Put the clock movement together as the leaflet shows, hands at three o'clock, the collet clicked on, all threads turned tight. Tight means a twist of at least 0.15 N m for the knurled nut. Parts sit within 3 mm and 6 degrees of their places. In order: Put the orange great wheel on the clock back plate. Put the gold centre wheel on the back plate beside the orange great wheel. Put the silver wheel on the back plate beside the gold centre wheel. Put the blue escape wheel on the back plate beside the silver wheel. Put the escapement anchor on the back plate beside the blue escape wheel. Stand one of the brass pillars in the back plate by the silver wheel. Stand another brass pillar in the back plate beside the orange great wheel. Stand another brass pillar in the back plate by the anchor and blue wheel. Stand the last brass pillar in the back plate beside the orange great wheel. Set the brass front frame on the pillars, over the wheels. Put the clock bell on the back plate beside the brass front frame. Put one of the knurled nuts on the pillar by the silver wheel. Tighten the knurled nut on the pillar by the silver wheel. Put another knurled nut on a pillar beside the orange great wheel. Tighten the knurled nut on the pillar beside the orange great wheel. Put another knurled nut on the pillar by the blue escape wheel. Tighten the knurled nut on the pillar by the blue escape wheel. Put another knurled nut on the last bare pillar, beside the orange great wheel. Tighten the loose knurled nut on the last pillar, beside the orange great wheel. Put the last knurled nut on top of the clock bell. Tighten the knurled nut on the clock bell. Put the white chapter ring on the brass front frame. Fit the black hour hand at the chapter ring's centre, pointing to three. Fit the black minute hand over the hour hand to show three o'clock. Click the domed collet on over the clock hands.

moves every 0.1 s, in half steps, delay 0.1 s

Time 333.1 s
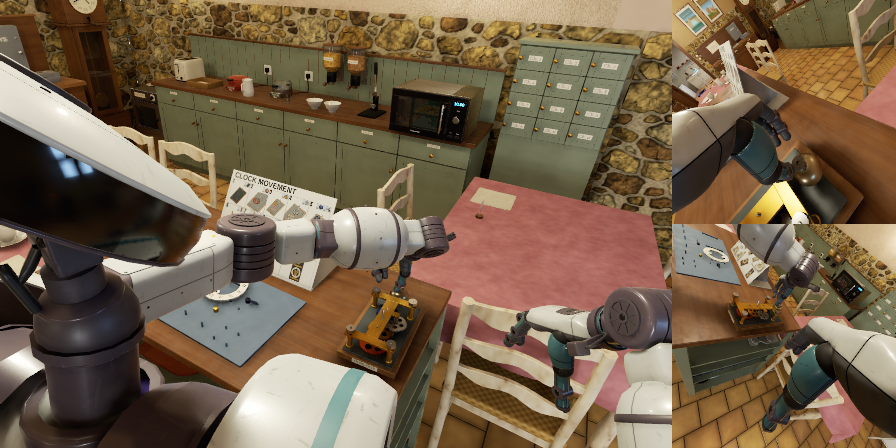C530 R593640376500600500479500598119t521486652i530630654m506630655e596647257 L542679486498600502565503424037t517472653i534414654m509415655e459607415

L537502522t506495500
L543502497502500499500t502501500
L538500478t501504501
L520500466t499507501
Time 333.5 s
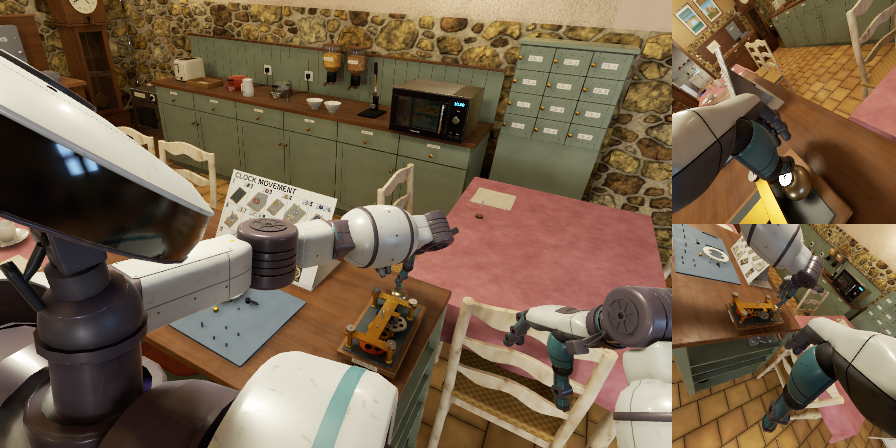C530 R594641376500600500479500598119t521486652i530630654m506630655e597647257 L549679490497600502566503425027t523462652i534414654m509415655e471606408

L504500460t497509501e473502522
L483502465t494510501e449502536
L467504477t492507501e440506538
L460502498t492502500
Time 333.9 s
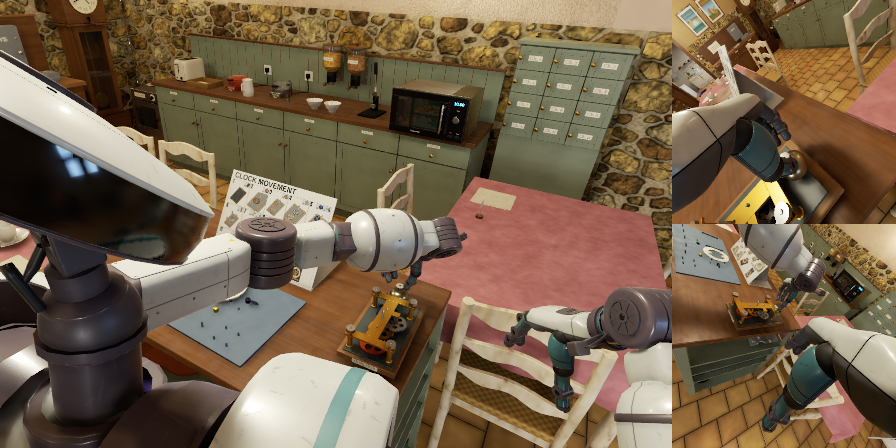C530 R593640376500600500479500598119t521486652i530630654m506630655e596647257 L549679483498600503565504424038t524473654i534414654m509415655e463606414

L463502518
L477500533t498496499
L496500540t501495499
L517502533t504494500
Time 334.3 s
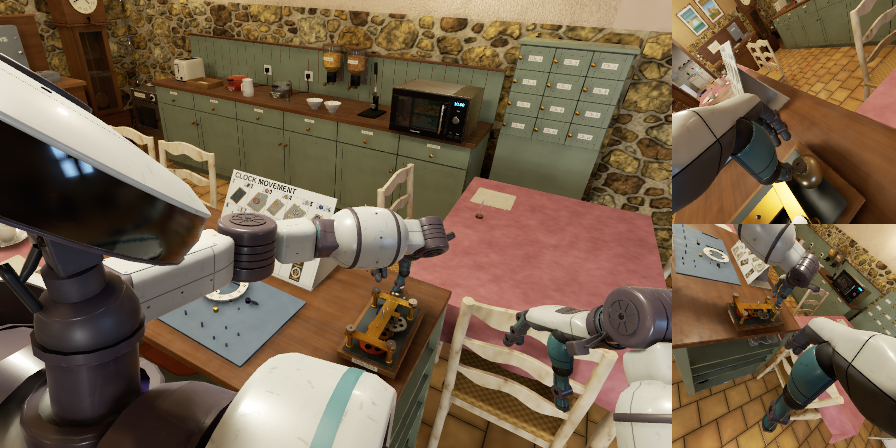C530 R593640376500600500479500598119t521486652i530630654m506630655e597647257 L542679487497600502565503424039t514474653i534414654m509415655e460606415

L536502520t507495500
L545502499t508499501
L540502477t507502501
L523502463t505507502
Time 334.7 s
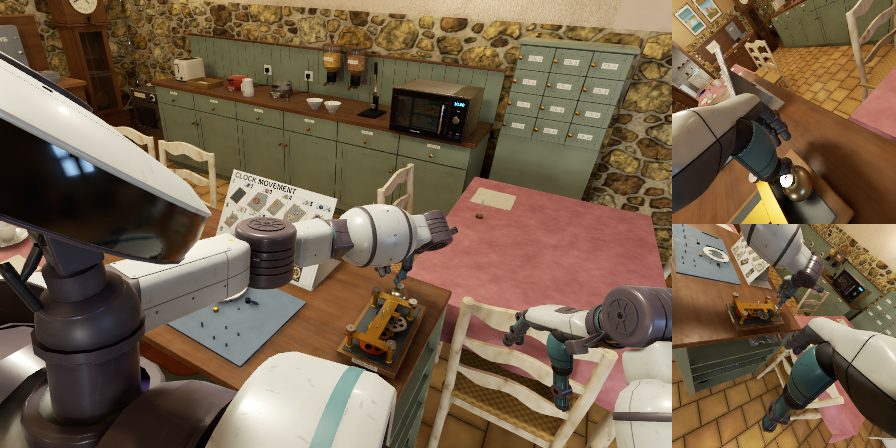C530 R593640376500600500479500598119t521486652i530630654m506630655e597647257 L547679491497600502565503424028t519463652i534414654m509415655e470605409

L507502457t501511502
L484502463t496512502e453504533
L467504476t494509501
L460502498t493504500
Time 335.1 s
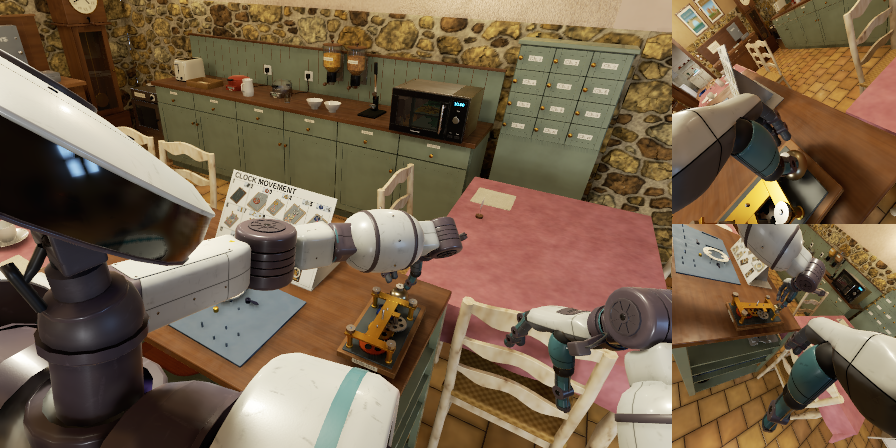C530 R593640376500600500479500598119t521486652i530630654m506630655e596647257 L549679483498600503565504424038t527473654i534414654m509415655e463606413

L463502518t494499499
L477502533t497496499
L494502541t499492499
L516500537t504490500
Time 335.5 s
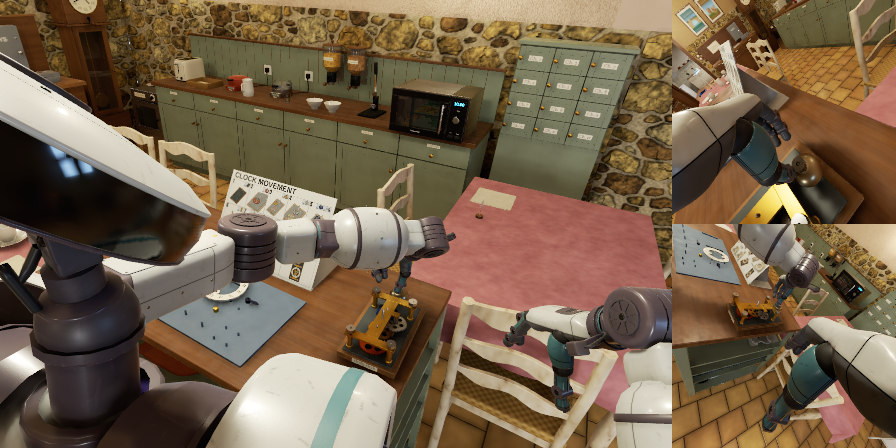C530 R593640376500600500479500598119t521486652i530630654m506630655e596647257 L542679486497600502565503424043t514478653i534414654m509415655e460606415

L535500522t508491500
L544500501t513494501
L542500479t511500501
L526504464t507504501
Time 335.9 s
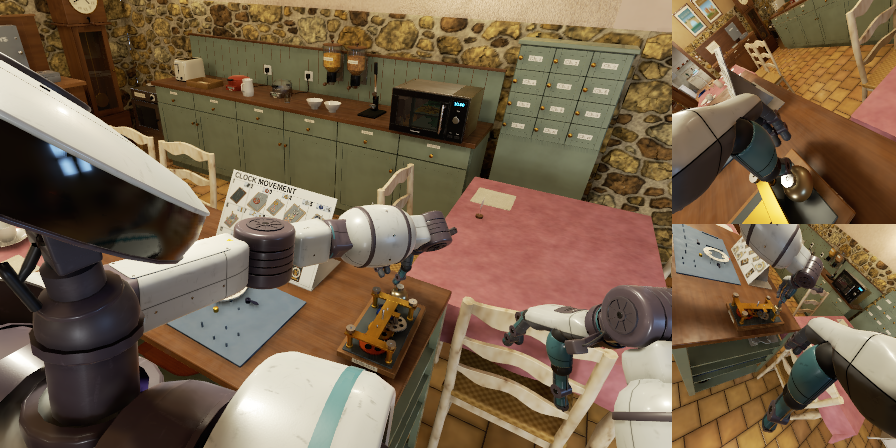C530 R593640376500600500479500598119t521486652i530630654m506630655e597647257 L548679490497600502565503424026t521461652i534414654m509415655e471605408

L507504457t503509502
L496504462t498510502
L503502470t494510501
L508504482498500499500t493501500i500503500m500504500e502496499
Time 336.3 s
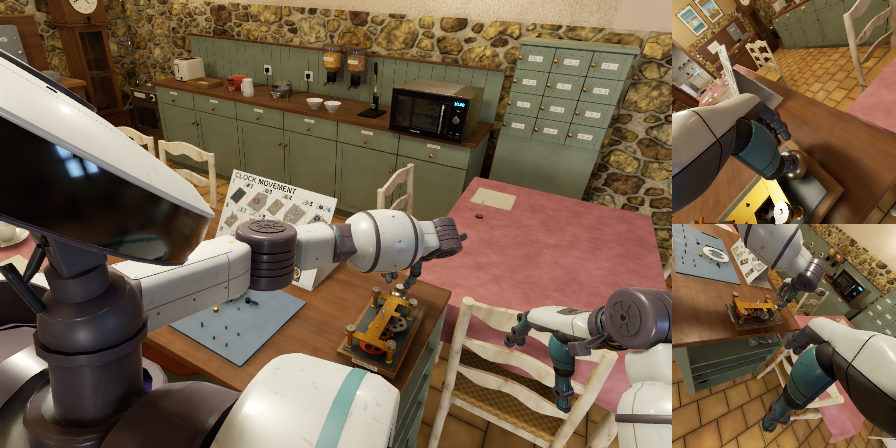C530 R593640376500600500479500598119t521486652i530630654m506630655e596647257 L550679483498600503565504424034t528469654i534414654m509415655e467607411

L510506489t496496499i499501500m500502499e506494498
L503506497t498487497i499504499m500504498e505500497
Lt499497500i500502500m500502500e504504499
Lt499498500m500501500
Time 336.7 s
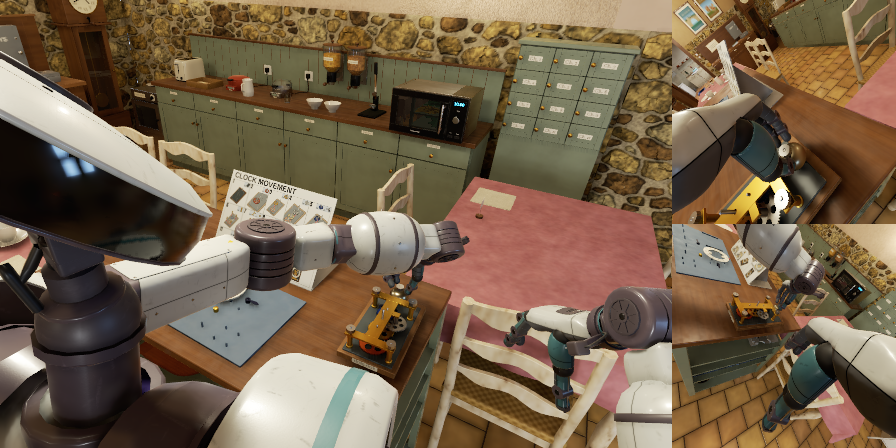C530 R593641376500600500479500598119t521486652i530630654m506630655e596647257 L551681481498600502565503424025t522463652i533417654m509418653e468607410

Lt500492498i500504499m500505499
Lt500501500i500501500m500500501
Lt500497500i500502500m500502500
L500500500t500505502i500499501m500497501
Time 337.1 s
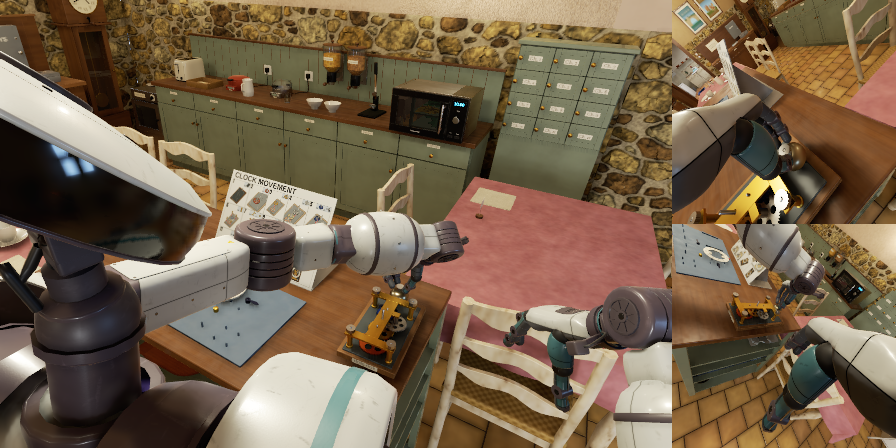C530 R593640376500600500479500598119t521486652i530630654m506630655e596647257 L551680481498600502565502424021t522461652i534420654m509421654e467606410

Lt500504501
hold
Lt500504500i500497500m500497500
Lt500504500i500496500m500496500
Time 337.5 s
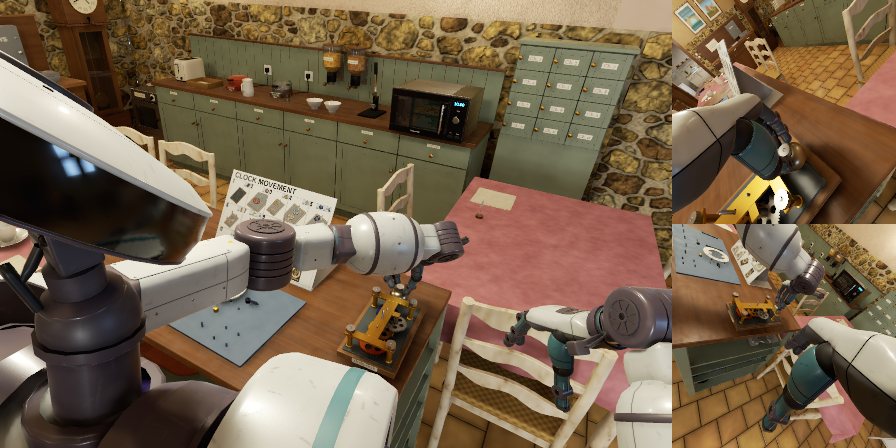C530 R593640376500600500479500598119t521486652i530630654m506630655e596647257 L551680481498600502565502424026t521466653i533419655m509418654e467607410

Li500496500
hold
hold
hold
L497498505501500502500
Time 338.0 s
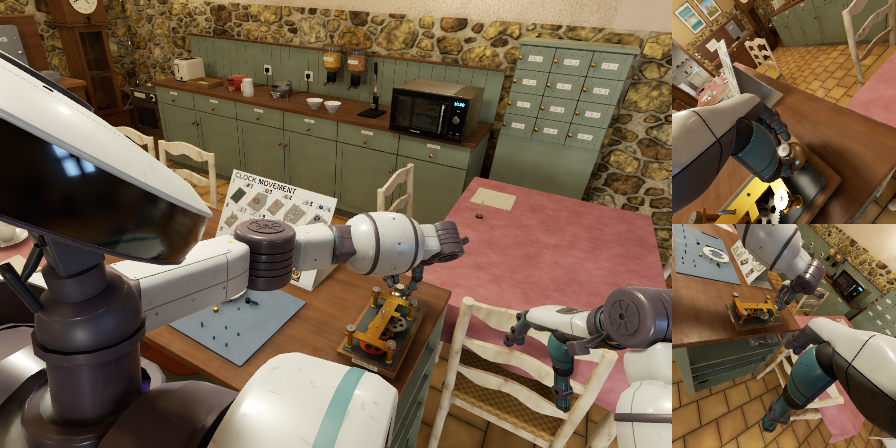C530 R593640376500600500479500598119t521486652i530630654m506630655e596647257 L551680481498600502565502424034t521469653i534415655m509415654e467607410

L491494513
L480492511502500501500
L468496502
L462500504
